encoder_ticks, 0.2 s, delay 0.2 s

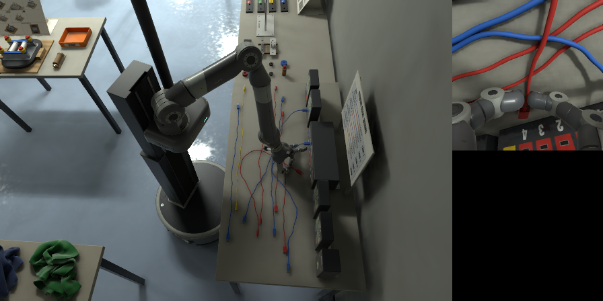R joints -53 68 -28 114 -16 -26 -5, 568 204 8, 45 5 -89, 13 98 12, 3, tips 0 -16 158, 30 124 157, 0 10 160, -30 121 161. Torso joints 911. Base. Camera 731 -588 1507, -30 42 -86, 89 45 -8
1446,2821,1733,3343,1864,1748,1993,3,0,-16,158,30,124,157,0,10,160,-30,121,161,911,0,0,2048

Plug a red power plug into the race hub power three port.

1447,2812,1733,3349,1861,1747,1992,0,0,-11,158,30,125,158,0,2,160,-30,125,156,911,0,0,2048
